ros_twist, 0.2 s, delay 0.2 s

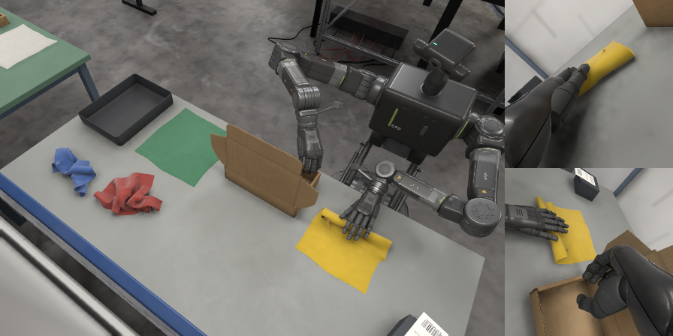R 494 -222 1004, 0 0 -100, 71 70 0, 25, tips 15 27 124, 21 67 125, 4 67 125, -13 67 121, -28 69 109. L 501 -14 809, 44 0 -90, -90 0 -44, 29, tips 56 -104 74, 27 -143 97, 4 -153 102, -17 -145 98, -40 -122 85. Base. Camera 1171 -32 1883, -51 -31 -80, -55 83 3

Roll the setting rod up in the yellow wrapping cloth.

right_twist: {linear: {x: 0.000, y: 0.000, z: 0.000}, angular: {x: 0.00, y: 0.00, z: 0.00}}
right_gripper: {position: 0.026}
right_thumb: {thumb_x: 0.000, thumb_y: 0.000, thumb_z: 0.000}
right_index: {index_x: 0.000, index_y: 0.000, index_z: 0.000}
right_middle: {middle_x: 0.000, middle_y: 0.000, middle_z: 0.000}
right_ring: {ring_x: 0.000, ring_y: 0.000, ring_z: 0.000}
right_little: {little_x: 0.000, little_y: 0.000, little_z: 0.000}
left_twist: {linear: {x: -0.005, y: 0.003, z: 0.049}, angular: {x: -0.01, y: -0.05, z: -0.09}}
left_gripper: {position: 0.030}
left_thumb: {thumb_x: 0.000, thumb_y: 0.000, thumb_z: 0.000}
left_index: {index_x: 0.000, index_y: 0.000, index_z: 0.000}
left_middle: {middle_x: 0.000, middle_y: 0.000, middle_z: 0.000}
left_ring: {ring_x: 0.000, ring_y: 0.000, ring_z: 0.000}
left_little: {little_x: 0.000, little_y: 0.000, little_z: 0.000}
cmd_vel: {linear: {x: 0.000, y: 0.000}, angular: {z: 0.00}}
